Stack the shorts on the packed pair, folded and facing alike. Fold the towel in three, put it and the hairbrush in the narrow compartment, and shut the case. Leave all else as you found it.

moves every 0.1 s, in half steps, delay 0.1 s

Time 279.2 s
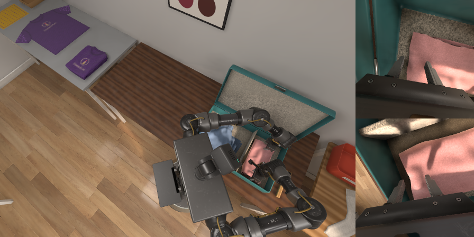C567 R620804267496600494557507582054e631700220 L656805319504600506443507418053e602707338

R514422501505520497500 L481424493495500503500
R524420497505526497500 L474422492495500503500
R531424493503528498500 L467424492495500503500
R537444492502530496500 L464434494496500505500
R539466491502530496500 L466444497
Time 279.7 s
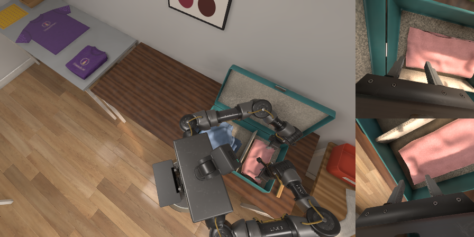C567 R626785266498600499571502570054e630688211 L650786317502600501443502418053e599694346

R538486489502534499500e499490479 L468456501
R541496487500536500500 L471462502498500501500
R543500486500538500500 L470468504
R542500484500538500500 L470468504
R545500482500540500500 L468472505
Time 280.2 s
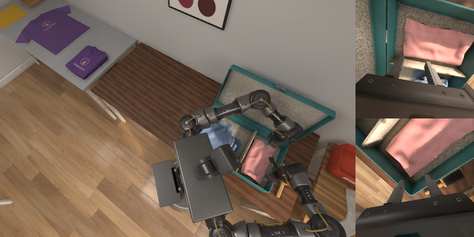C567 R636782263499600500589501545054e631688207 L642775317501600500443500418053e595687354

R547500481500538500500 L470474504e484472519
R547502481499538498500 L469476507e483466518
R547500481499540498500 L467476508e480460517
R547500481500540500500 L466476509e481468519
R547500481500538500500 L464478510e480476524
